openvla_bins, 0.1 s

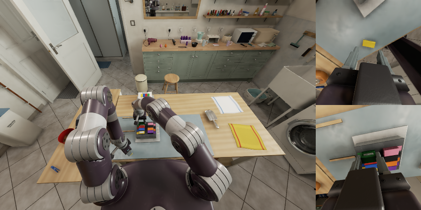R -134 141 864, 0 65 76, 100 -3 3, 44. L -219 324 747, 1 65 76, 73 52 -45, 56. Base. Camera 854, 0 -65 -76

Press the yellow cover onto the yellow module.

128 131 131 128 128 128 90 128 131 132 128 129 129 153 128 128 128
